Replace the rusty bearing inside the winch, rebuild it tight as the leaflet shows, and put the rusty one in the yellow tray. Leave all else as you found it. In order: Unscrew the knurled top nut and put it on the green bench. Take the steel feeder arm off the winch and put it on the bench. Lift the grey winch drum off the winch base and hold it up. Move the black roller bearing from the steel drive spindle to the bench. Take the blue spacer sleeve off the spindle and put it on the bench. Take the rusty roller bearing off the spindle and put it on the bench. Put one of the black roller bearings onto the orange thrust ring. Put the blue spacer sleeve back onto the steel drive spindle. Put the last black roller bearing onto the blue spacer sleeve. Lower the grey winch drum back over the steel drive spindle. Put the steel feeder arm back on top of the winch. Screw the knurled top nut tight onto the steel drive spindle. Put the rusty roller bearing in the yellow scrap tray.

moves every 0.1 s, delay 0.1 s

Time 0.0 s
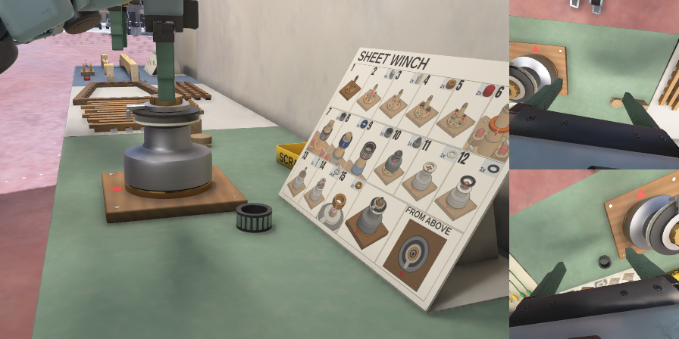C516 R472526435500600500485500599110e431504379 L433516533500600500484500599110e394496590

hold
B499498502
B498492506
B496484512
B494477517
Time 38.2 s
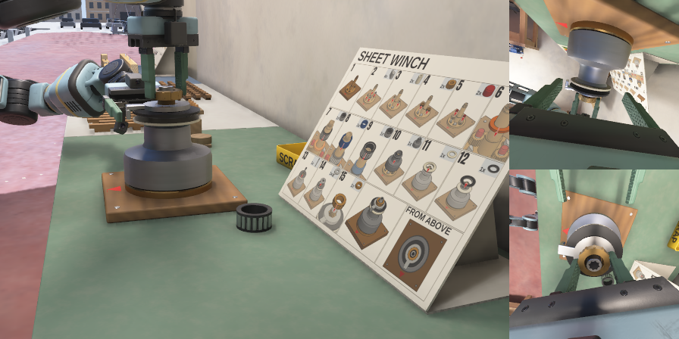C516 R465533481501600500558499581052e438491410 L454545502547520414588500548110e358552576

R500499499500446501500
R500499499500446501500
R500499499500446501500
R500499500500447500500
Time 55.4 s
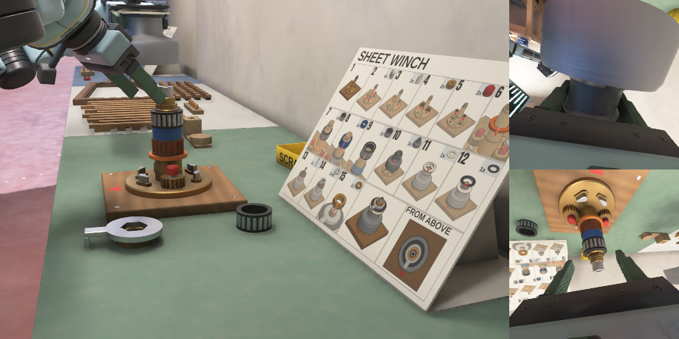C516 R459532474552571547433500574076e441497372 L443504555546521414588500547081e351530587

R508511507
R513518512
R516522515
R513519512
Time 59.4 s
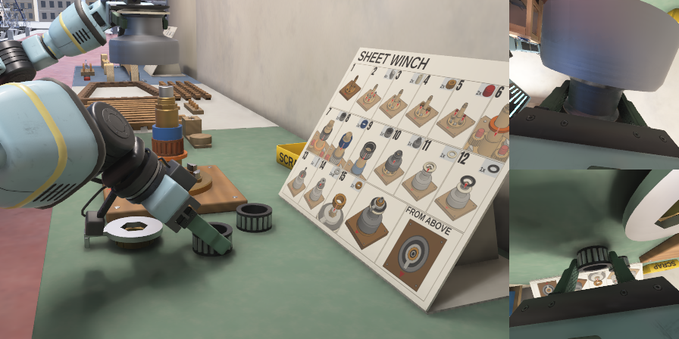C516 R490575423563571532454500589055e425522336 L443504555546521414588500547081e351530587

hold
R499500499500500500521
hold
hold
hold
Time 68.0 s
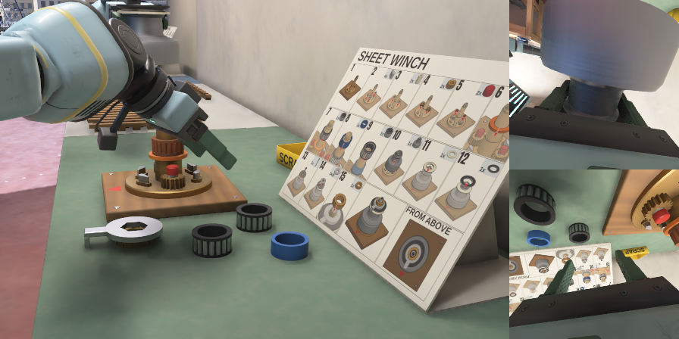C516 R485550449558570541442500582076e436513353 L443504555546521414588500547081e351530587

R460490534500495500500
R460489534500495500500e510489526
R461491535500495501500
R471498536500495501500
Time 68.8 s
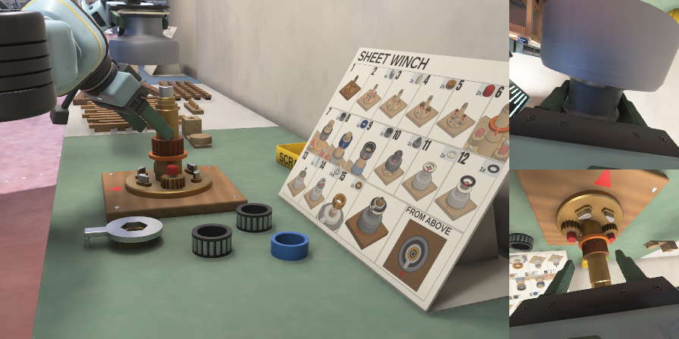C516 R462549477553571547433501574076e443512375 L443504555546521414588500547081e351530587

R509512508501499500500
R504505503
hold
hold
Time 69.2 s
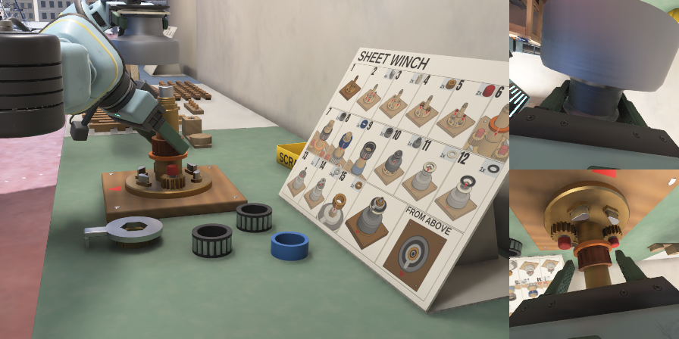C516 R467555481552571548433500574076e444516379 L443504555546521414588500547081e351530587

R499499499500500500460
R499500499500500500460
R499499499500500500460
R499499500500500500460
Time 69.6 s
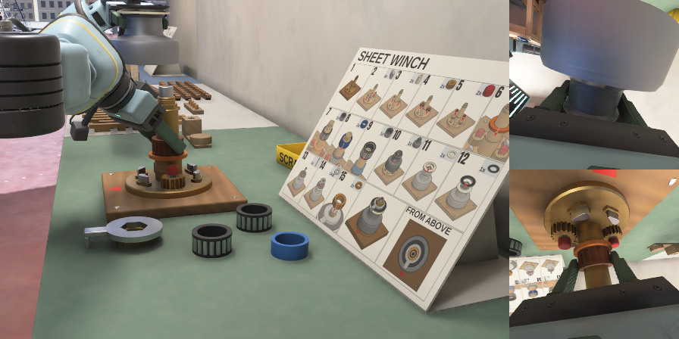C516 R467555481552571548433500574055e444516378 L443504555546521414588500547081e351530587

R500498499500500500490
R500491499500500500490
R500481499500500500490
R500466499
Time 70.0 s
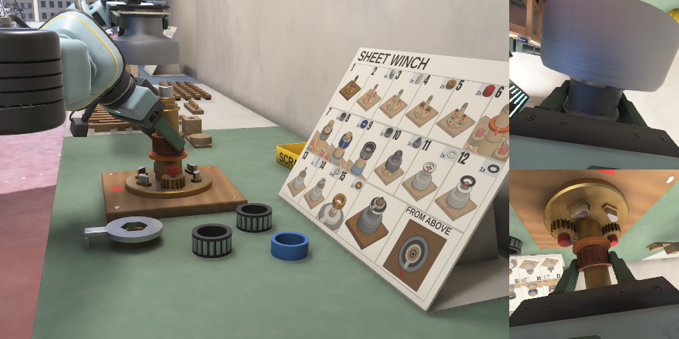C516 R467551481552571548432500574055e444513379 L443504555546521414588500547081e351530587

R500454499
R500447499
R499447501500501499500
R497452511
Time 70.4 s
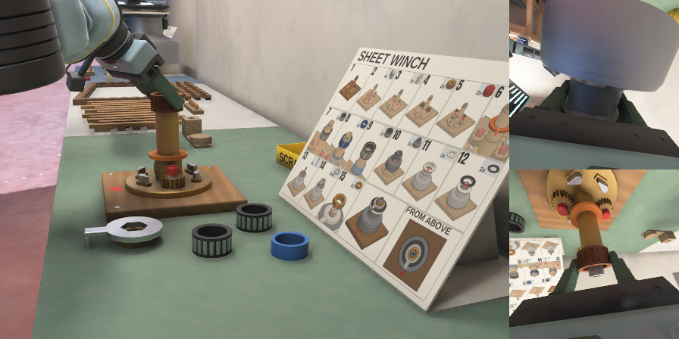C516 R467530482552571547433500574055e443502380 L443504555546521414588500547081e351530587

R494462523500502500500
R491482537500504500500
R490501547500505500500
R490516548500505499500
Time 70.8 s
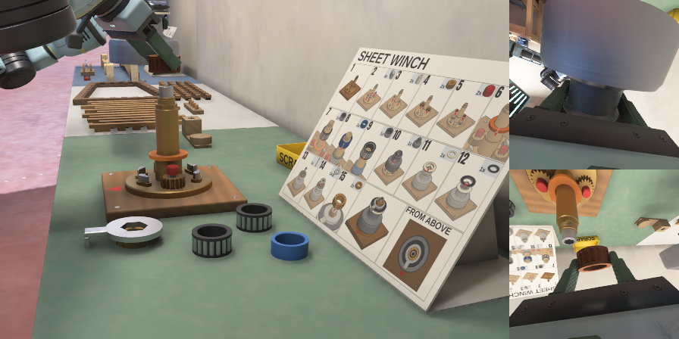C516 R464522497554571544437500577055e442496397 L443504555546521414588500547081e351530587

R490523545501505499500
R490527543501505500500
R490529542501504500500
R490535539501504499500
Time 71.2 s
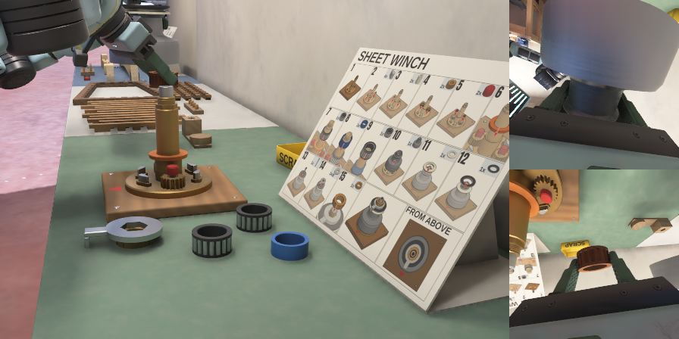C516 R460533516558571540443500582055e438500418 L443504555546521414588500547081e351530587

R492540534500505499500
R495546523500506500500
R497549513501505500500
R498552505501505500500
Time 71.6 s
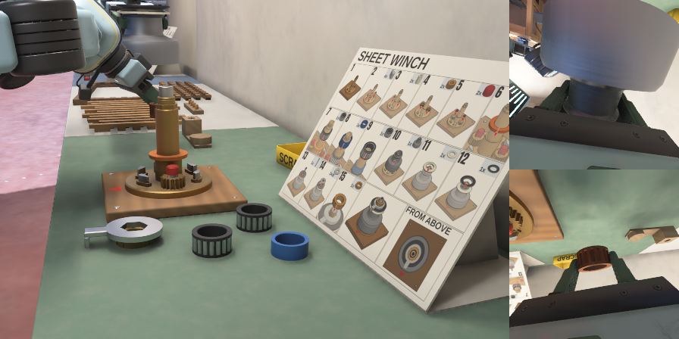C516 R458553528561571535449500586055e432510432 L443504555546521414588500547081e351530587

R499550501500505500500
R499542499500503500500
R499531499
R499521499501501500500
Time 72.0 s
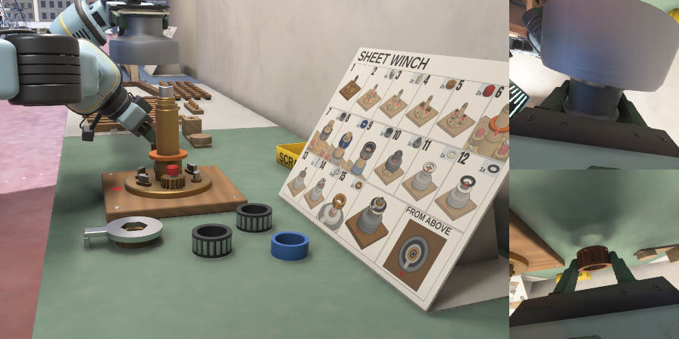C516 R458571528563571533454500589055e431520435 L443504555546521414588500547081e351530587

R499514499
hold
R499501499
hold
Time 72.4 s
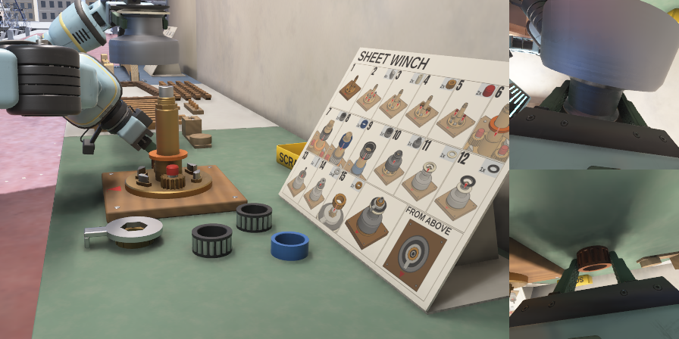C516 R457575528563571533454500589055e430522435 L443504555546521414588500547081e351530587

hold
R500500499500500500521
hold
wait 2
R499494500
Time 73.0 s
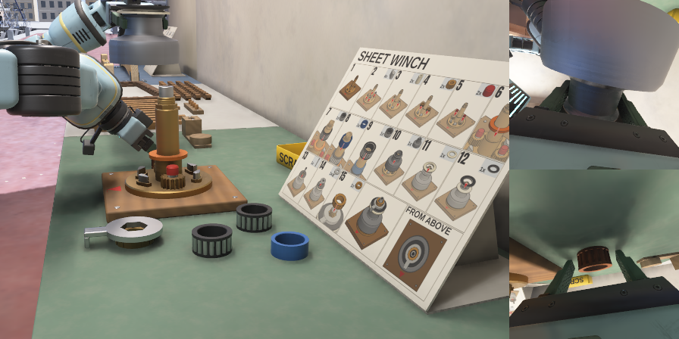C516 R458575528563571532454500589076e430522435 L443504555546521414588500547081e351530587

R499487500
R500474500
R500460499
R499450499
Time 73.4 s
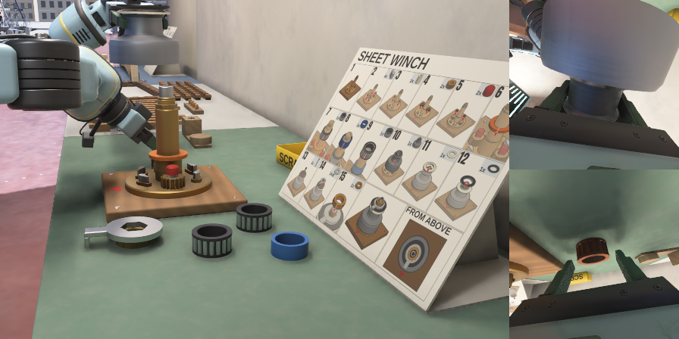C516 R458567528563571533454500589076e431516434 L443504555546521414588500547081e351530587

R499446499
R500445499
R500445498
R503447493
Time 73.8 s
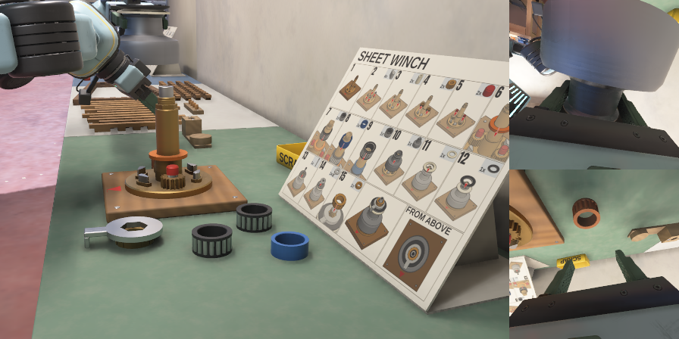C516 R458544528563571533454500589076e431503433 L443504555546521414588500547081e351530587

R507449485499499500500
R511455475500498500500
R515465465500498500500
R519474458500497500500
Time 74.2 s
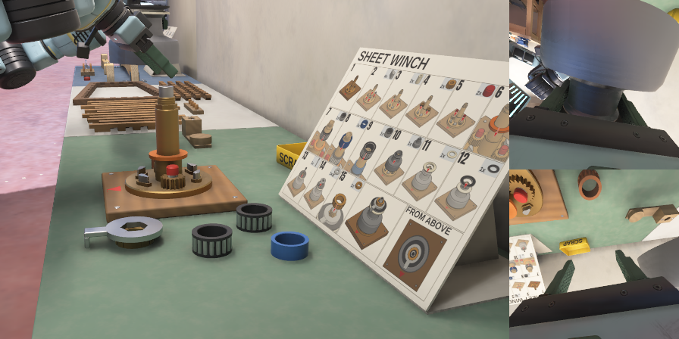C516 R461523520562571534453500588076e434493423 L442504555546521414588500547081e351530587

R520483454500497500500
R521488452500497500500
R522491452500497500500
R522493451500497500500
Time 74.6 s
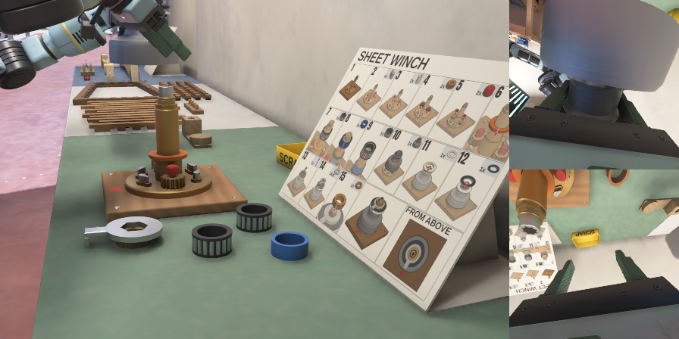C516 R470516499561571537448500586076e441492401 L443504555546521414588500547081e351530587

R522495451500497500500
R521498451500497500500
R520505451500497500500
R520514452500497500500
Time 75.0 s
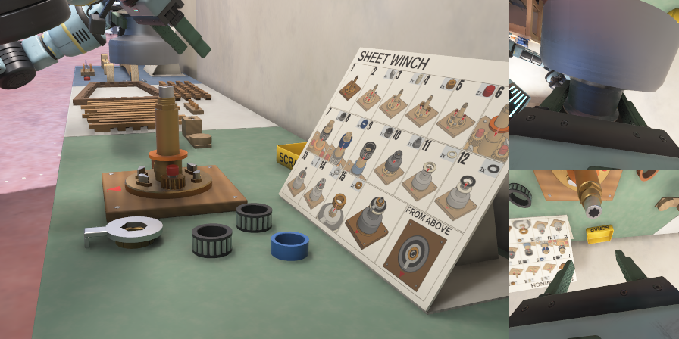C516 R479514481559570539445500583076e442494385 L442504555546521414588500547081e351530587

R518521455500497500500
R516528458500497500500
R513534463500497500500
R512539465500497500500
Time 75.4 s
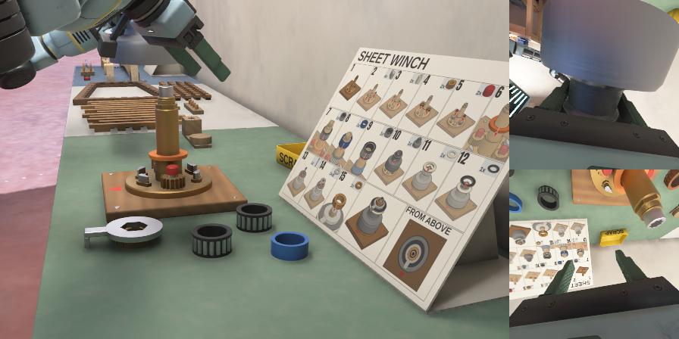C516 R488525459557570542440500580076e439505360 L443504555546521414588500547081e351530587

R510542468500497500500
R509543469500497500500
R510543470500497500500
R510542476500497500500
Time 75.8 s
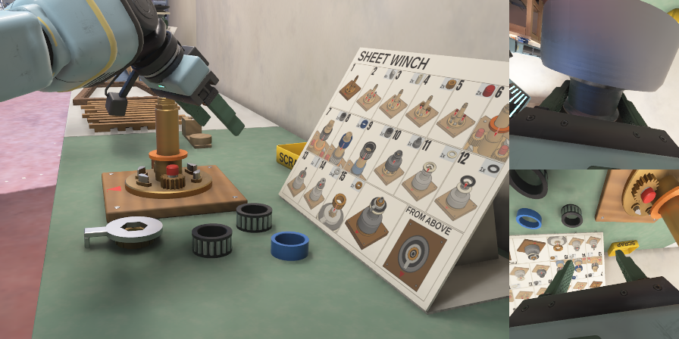C516 R492544445555571545437500577076e434515348 L443504555546521414588500547081e351530587

R510544484500497500500
R509539493500497500500
R507528499
R503515502
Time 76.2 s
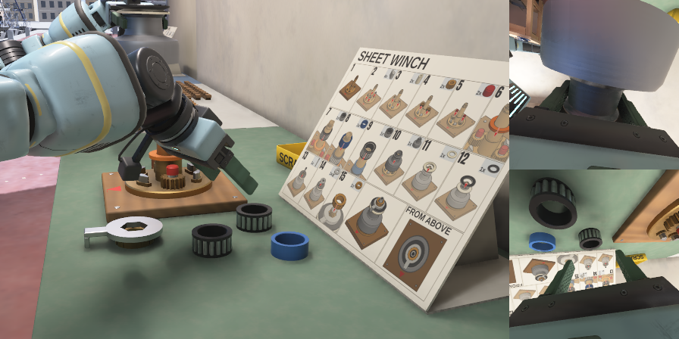C516 R497562439553571547433500574076e432523345 L443504555546521414588500547081e351530587

R501506501
hold
hold
hold
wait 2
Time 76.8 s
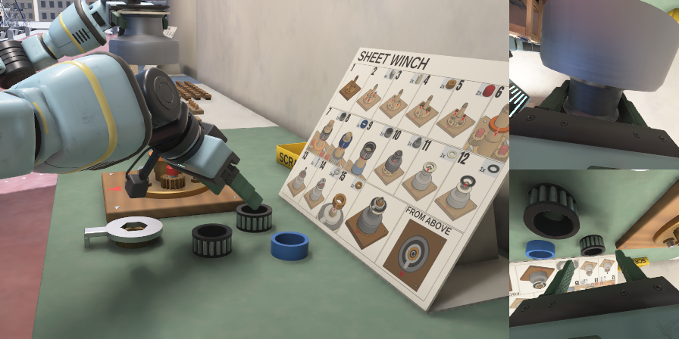C516 R497565440553571547433500574076e432523346 L443504555546521414588500547081e351530587

hold
R503505502
R507512505
R512519509
R515522511
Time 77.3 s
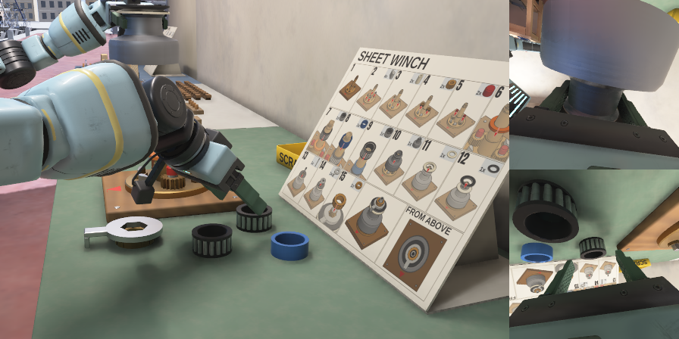C516 R501569442553571547433500574076e434526349 L443504555546521414588500547081e351530587

R512518510
R507511507
R503505503
hold
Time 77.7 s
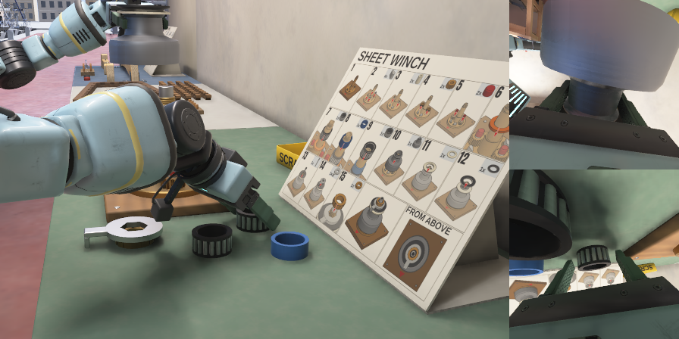C516 R505576446553571547433500574076e436529354 L443504555546521414588500547081e351530587

hold
hold
R499499499500500500460
R499499499500500500460
R500499499500500500460
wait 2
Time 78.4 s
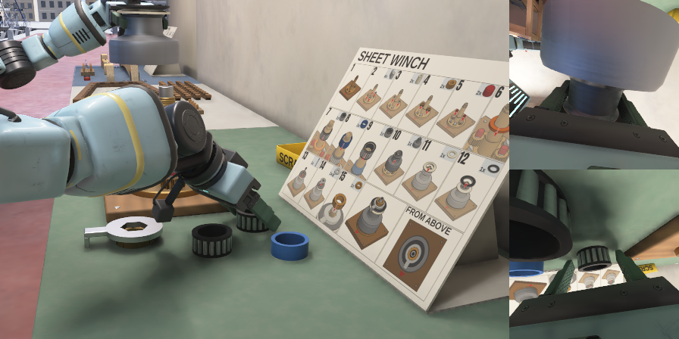C516 R505575445553571547433500574073e436528354 L443504555546521414588500547081e351530587

R499499500500500500460
R499499500500500500460
R499499500501499500490
R500495500501500500490
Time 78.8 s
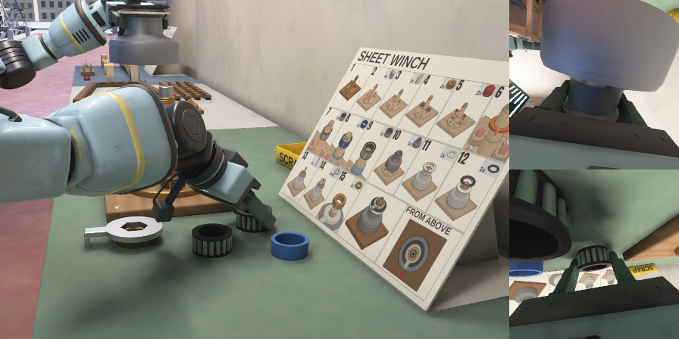C516 R504575446552571548433500574054e436528354 L443504555546521414588500547081e351530587

R500487499500500500490
R499473500e501484497
R499458499
R498448501
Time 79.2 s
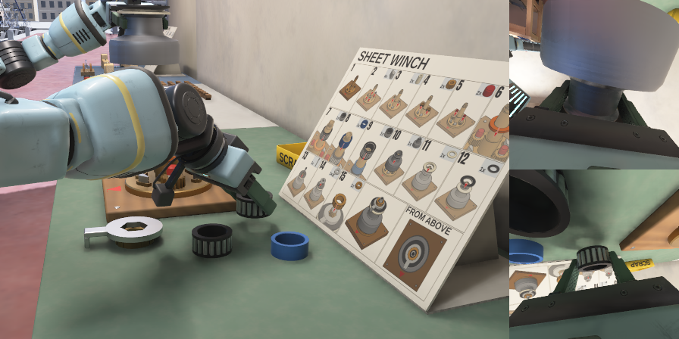C516 R505564445552571548433500574054e436523353 L443504555546521414588500547081e351530587

R495445504
R489448509
R483450514
R478454520
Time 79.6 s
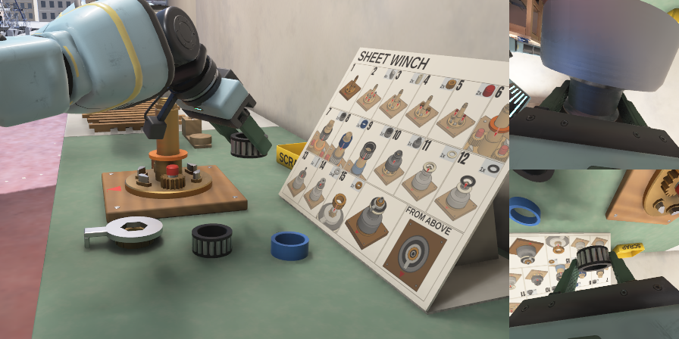C516 R501544448552571548433500574054e437516354 L443504555546521414588500547081e351530587

R473461524
R468465529
R467468530e506478521
R465473532e505479525
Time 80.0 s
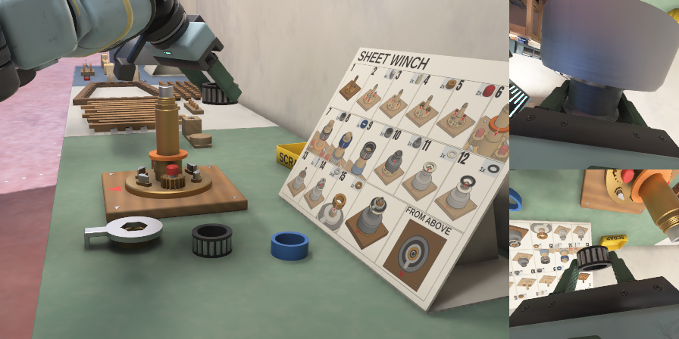C516 R488526462552571548433500574054e440505363 L443504555546521414588500547081e351530587

R462478534e505482528
R462486534e504484530
R462493535e504488533
R470503527e503495526
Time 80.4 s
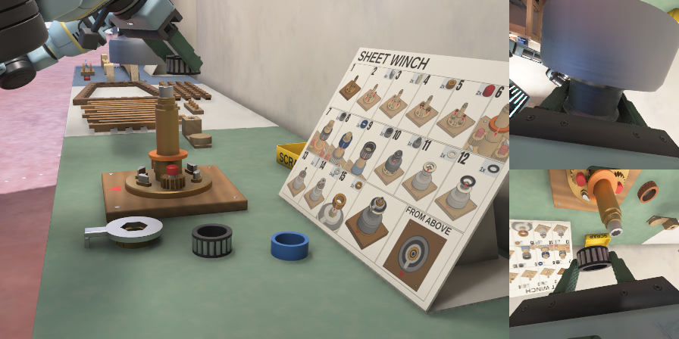C516 R471519477552571548433500574054e442498376 L443504555546521414588500547081e351530587

R483509515
R492511505
R498504500
R499501499
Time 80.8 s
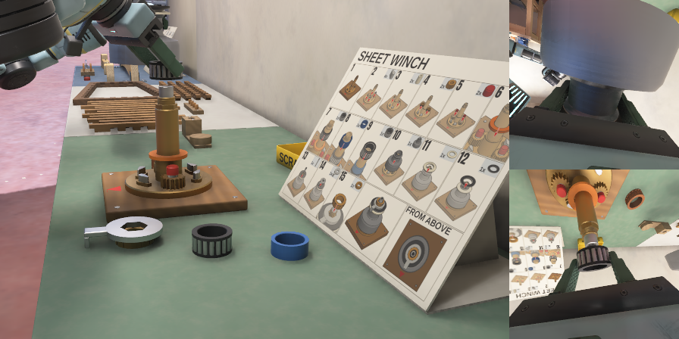C516 R467523481552571548433499574054e443498380 L443504555546521414588500547081e351530587

hold
hold
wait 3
R499507499
R499515499
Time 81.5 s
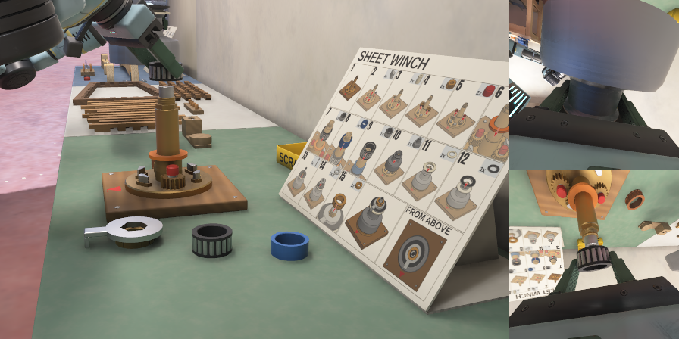C516 R467523481552571548433499574054e443499380 L443504555546521414588500547081e351530587

R499521500
R499523500
R499520499
R499516499
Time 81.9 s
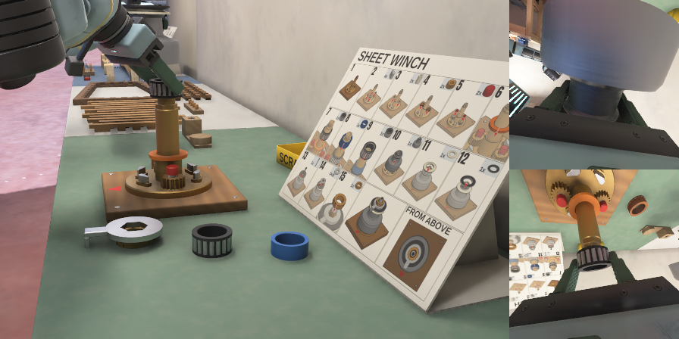C516 R467533482552571548433499574054e443504379 L443504555546521414588500547081e351530587

R499513499
R500514499
R500521499
R499530499
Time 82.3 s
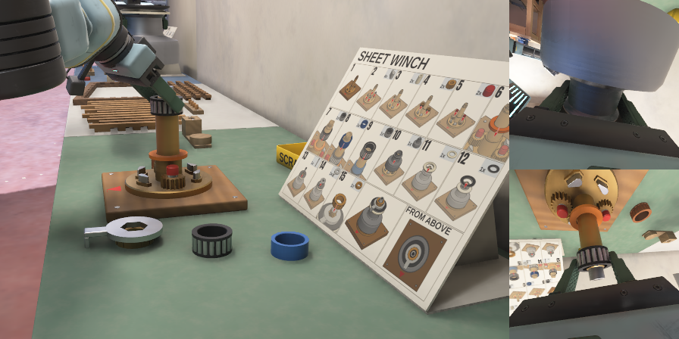C516 R467539482552571548433499574054e444508379 L442504555546521414588500547081e351530587

R499534499
R499531499
R500520499
R500511499
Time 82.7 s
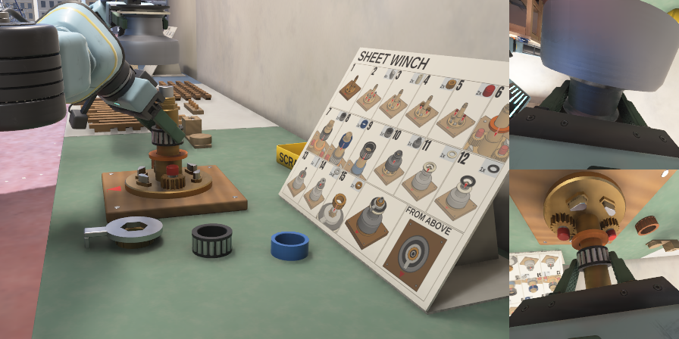C516 R467553482552571548433500574054e444516378 L443504555546521414588500547081e351530587

R500504499
hold
hold
R499500499500500500522
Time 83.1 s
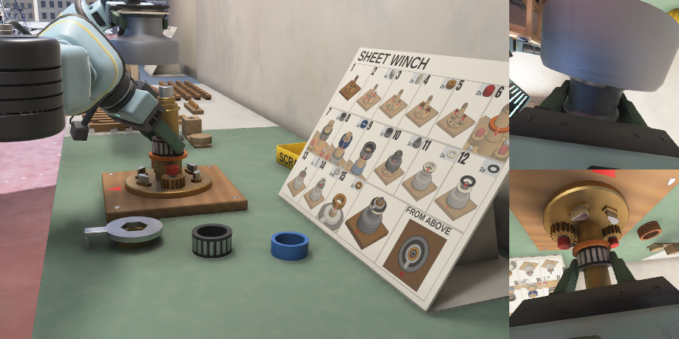C516 R467555482552571548433500574054e444516378 L442504555546521414588500547081e351530587

hold
hold
R500499500
R498496498
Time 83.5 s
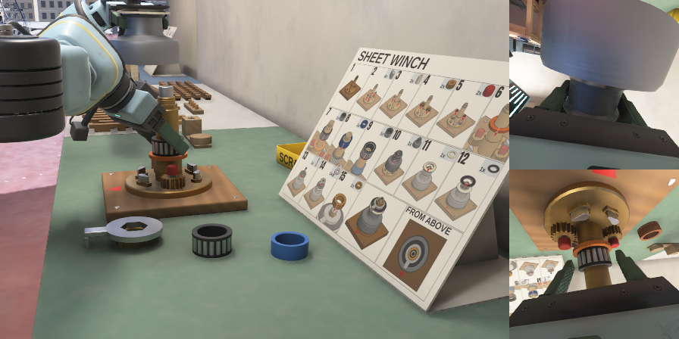C516 R467555481552571548433500574076e444516378 L443504555546521414588500547081e351530587

R493491494
R488483487
R484474479500501500500
R491474470
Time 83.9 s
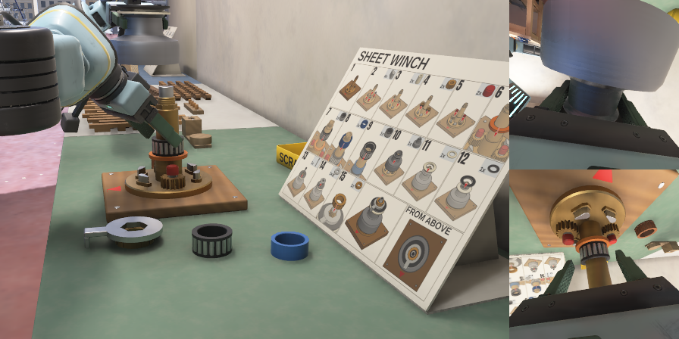C516 R462548476552571548433499574076e443513374 L443504555546521414588500547081e351530587

R507480462500502500500
R521488458500504500500e488492460
R530494459500504500500
R533498460500504500500
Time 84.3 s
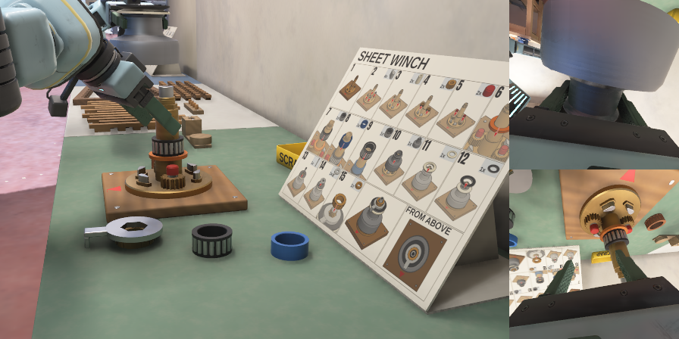C516 R470542459555570545436500577076e438509357 L442504555546521414588500547081e351529587

R533500461500504500500
R534498461500504500500
R534497461500504500500
R534498460500504500500
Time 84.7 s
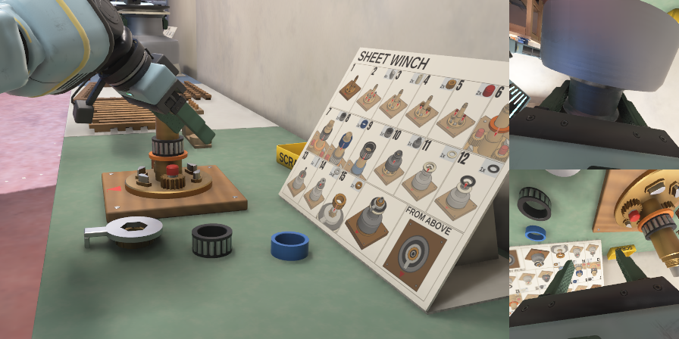C516 R483542444557571542440499580076e434511348 L443504555546521414588500547081e351529587

R533499460500504500500
R532502461500504500500
R532507463500505499500
R529516467500505499500
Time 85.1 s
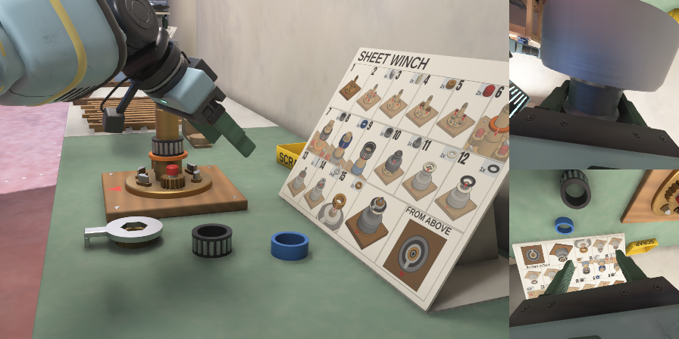C516 R499543425560571538446500584076e427513338 L442504555546521414588500547081e351529587

R522526473500505500500e495507493
R515535480500505500500e497508496
R509538488500504499500
R504534494500503499500
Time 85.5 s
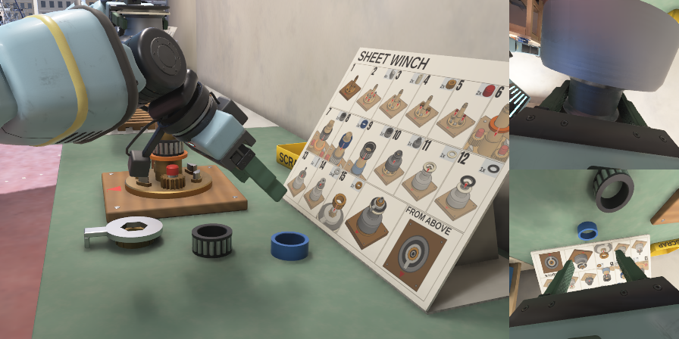C516 R507557416562571534452500588076e426517336 L443504555546521414588500547081e351529587

R500526498500502500500
R499515500500502500500
hold
hold
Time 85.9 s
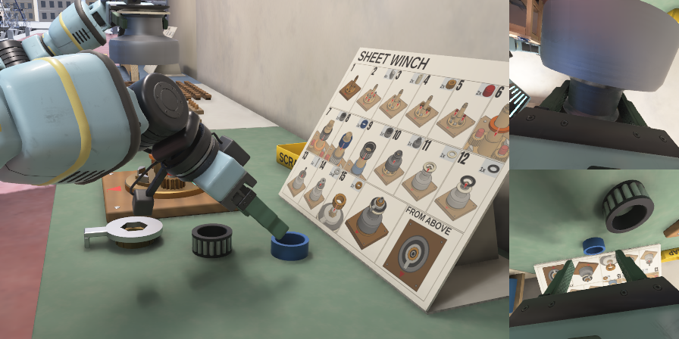C516 R507565416563571532454500589076e426520337 L443504555546521414588500547081e351529587

hold
hold
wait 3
R505505501
R510512504
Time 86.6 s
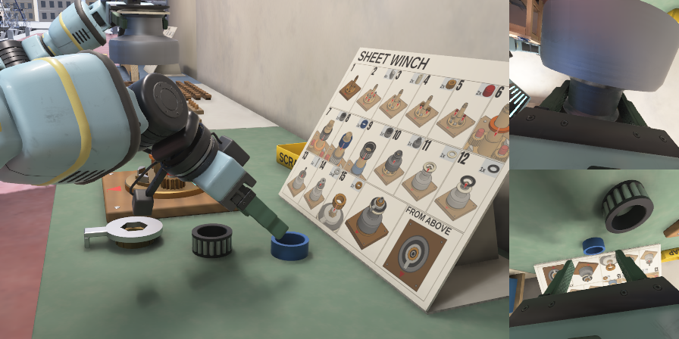C516 R507565416563570532454500589076e426520337 L443504555546521414588500547081e351529587

R516520508
R519522510
R516518509
R510511505
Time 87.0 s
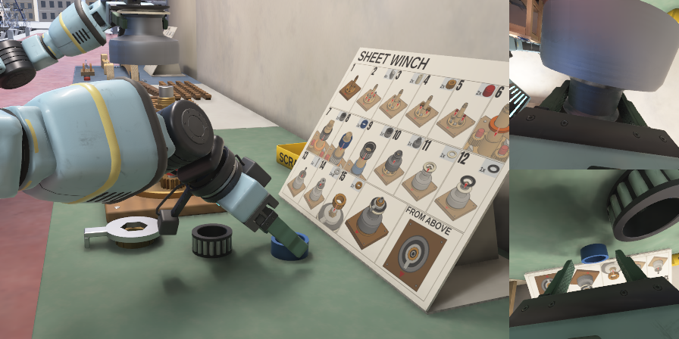C516 R515574420563571532454500589076e431524344 L443504555546521414588500547081e351529587

R504505502
hold
hold
hold
R500499499500500500460
